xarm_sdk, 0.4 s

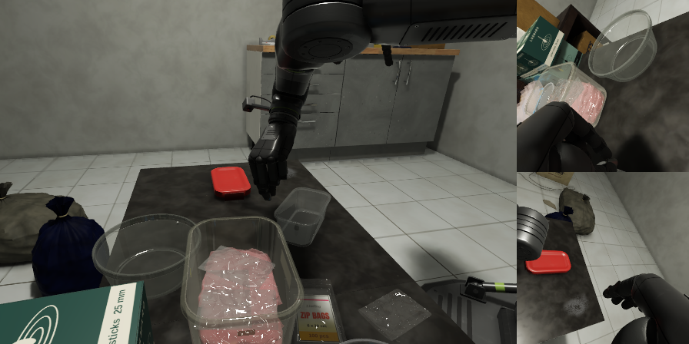R 466 -52 848, 0 0 -100, 100 0 0, 96, tips 15 -12 123, 21 106 124, 4 106 125, -13 107 122, -28 104 102. L 545 219 598, -17 0 -99, -1 -100 0, 0, tips 15 -39 125, 16 -57 126, 7 -44 71, -10 -41 63, -21 -39 57. Camera 272 701 875, 49 -78 -39, -84 -54 2
right.set_servo_cartesian([465.9, -52.2, 848.2, -179.8, 0.1, 90.0])
right.set_gripper_position(850)
right.move_thumb(14.9, -12.0, 123.1)
right.move_index(21.1, 105.6, 124.2)
right.move_middle(3.9, 106.3, 125.3)
right.move_ring(-12.6, 106.7, 121.6)
right.move_little(-28.2, 104.3, 102.2)
left.set_servo_cartesian([544.7, 218.7, 597.7, -179.9, 9.7, -0.5])
left.set_gripper_position(0)
left.move_thumb(14.9, -38.5, 124.6)
left.move_index(16.3, -56.8, 125.8)
left.move_middle(6.5, -43.8, 71.3)
left.move_ring(-9.6, -40.6, 63.5)
left.move_little(-21.3, -39.0, 57.2)

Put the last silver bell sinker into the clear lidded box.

right.set_servo_cartesian([465.5, -52.6, 848.9, -179.9, 0.1, 90.0])
left.set_servo_cartesian([502.4, 144.9, 592.2, -180.1, 9.7, 6.7])
left.move_thumb(16.6, -41.6, 123.6)
left.move_index(16.8, -53.3, 124.8)
left.move_middle(6.5, -43.8, 71.2)
left.move_ring(-9.7, -40.9, 64.0)
left.move_little(-21.1, -39.0, 57.2)
